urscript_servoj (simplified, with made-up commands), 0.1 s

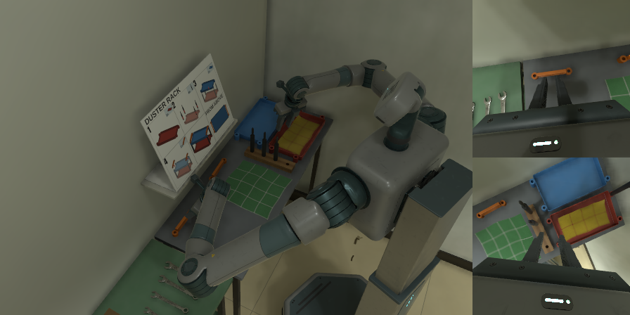R joints 76 35 -81 112 64 -94 86, 618 -158 209, 26 -6 -96, -21 -98 0, 40. L joints 36 58 -55 120 30 -83 76, 584 381 94, 48 19 -85, 36 -93 0, 20. Torso joints 785. Base. Camera -320 914 1474, 53 -45 -72, -66 -75 -1
right: servoj([1.3256, 0.6136, -1.4084, 1.9465, 1.1220, -1.6470, 1.4970])
right: rq_move(176)
left: servoj([0.6246, 1.0075, -0.9652, 2.1002, 0.5259, -1.4485, 1.3283])
left: rq_move(215)
set_torso([0.785])
set_base([0.000, 0.000, 0.0000])

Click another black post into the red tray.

right: servoj([1.3185, 0.5445, -1.4182, 1.9228, 1.1143, -1.6412, 1.4820])
left: servoj([0.6238, 1.0074, -0.9655, 2.1006, 0.5250, -1.4481, 1.3289])
set_base([0.000, 0.000, 0.0004])
